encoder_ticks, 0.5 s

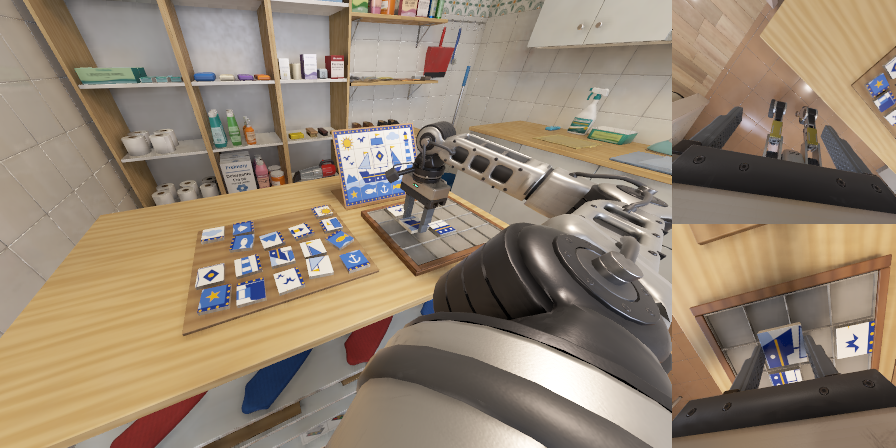R joints 111 114 -100 103 -96 100 -71, 231 -575 57, 0 1 -100, 87 -50 0, 54. L joints 128 39 -99 105 -58 98 -115, 376 145 246, 0 0 -100, 0 -100 0, 110. Torso joints 383. Base. Head -52 36. Camera 94 -69 393, 50 -64 -58, -78 -62 0
3309,3343,905,3215,958,3187,1240,54,3508,2496,922,3239,1393,3160,743,110,383,0,0,2048,1460,2453

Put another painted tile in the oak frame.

3289,3390,919,3209,945,3180,1180,45,3508,2496,922,3240,1393,3160,743,110,383,0,0,2048,1460,2453
